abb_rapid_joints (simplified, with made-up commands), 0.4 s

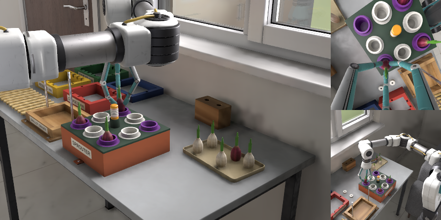R joints 97 15 -87 80 -91 93 124, 560 63 116, 0 0 -100, -52 86 0, 22, tips 0 -17 199, 15 9 200, -16 10 200. Torso joints 253. Base. Camera -128 -1004 605, 59 72 -38, 78 -63 0
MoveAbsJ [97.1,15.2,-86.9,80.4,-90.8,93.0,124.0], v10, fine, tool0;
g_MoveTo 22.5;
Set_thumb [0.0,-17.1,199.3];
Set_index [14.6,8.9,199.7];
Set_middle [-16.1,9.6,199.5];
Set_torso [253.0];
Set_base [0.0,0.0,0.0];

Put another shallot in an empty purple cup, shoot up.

MoveAbsJ [96.0,15.3,-87.6,80.6,-91.8,92.0,124.1], v40, fine, tool0;
g_MoveTo 22.0;
Set_thumb [0.0,-18.2,199.3];
Set_index [14.7,9.8,199.7];
Set_middle [-17.1,9.5,199.5];
Set_base [0.1,0.1,0.0];
